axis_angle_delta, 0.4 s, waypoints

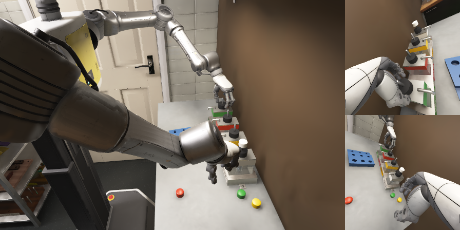R 552 -341 1100, 0 0 -100, 71 71 0, 52, tips 13 16 134, 26 85 135, 7 85 135, -11 44 71. L 683 189 1005, -1 1 -100, -62 79 1, 51, tips 13 -17 134, 26 -84 135, 6 -84 135, -11 -44 66. Base. Camera 431 -769 1615, -1 82 -57, 100 -3 -7

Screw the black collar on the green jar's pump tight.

right position: 0.0 0.1 0.0; gripper: 5.2; thumb: 0.0 0.0 0.0; index: 0.0 0.0 0.0; middle: 0.0 0.1 0.0; ring: 0.0 0.0 0.0
left position: -0.1 0.0 0.2; rotation: -0.01 -0.01 1.00 34.0; gripper: 5.2; thumb: 0.0 0.1 0.0; index: 0.0 0.0 0.0; middle: 0.1 0.0 0.0; ring: 0.0 0.1 0.5
base: 0.0 0.0 0.0
